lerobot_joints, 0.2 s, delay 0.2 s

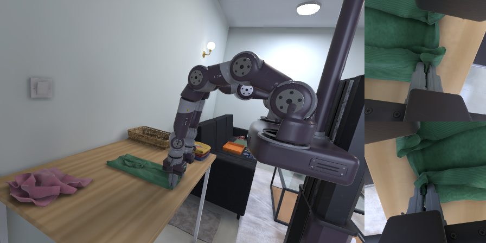R joints -15 81 -9 102 -113 -8 38, 430 -56 17, 1 14 -99, 100 2 1, 8. L joints -16 61 32 77 47 10 -119, 424 53 18, 1 -14 -99, -100 -2 -1, 7. Torso joints 822. Base. Camera 150 743 463, 36 -91 -19, -91 -39 14
{"right_j1.pos": -15.5, "right_j2.pos": 81.4, "right_j3.pos": -9.0, "right_j4.pos": 101.7, "right_j5.pos": -113.1, "right_j6.pos": -8.4, "right_j7.pos": 37.8, "right_grip.pos": 9, "left_j1.pos": -16.3, "left_j2.pos": 61.0, "left_j3.pos": 31.8, "left_j4.pos": 77.4, "left_j5.pos": 46.6, "left_j6.pos": 10.2, "left_j7.pos": -118.7, "left_grip.pos": 7, "t1.pos": 822.3, "forward.pos": 0.0, "left.pos": 0.0, "turn_left.pos": 0.0}

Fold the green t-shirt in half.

{"right_j1.pos": -15.5, "right_j2.pos": 81.8, "right_j3.pos": -8.8, "right_j4.pos": 101.4, "right_j5.pos": -112.4, "right_j6.pos": -8.6, "right_j7.pos": 37.2, "right_grip.pos": 6, "left_j1.pos": -16.0, "left_j2.pos": 61.7, "left_j3.pos": 31.3, "left_j4.pos": 77.1, "left_j5.pos": 46.2, "left_j6.pos": 10.8, "left_j7.pos": -118.5, "left_grip.pos": 4, "t1.pos": 821.7, "forward.pos": 0.1, "left.pos": 0.0, "turn_left.pos": 0.0}
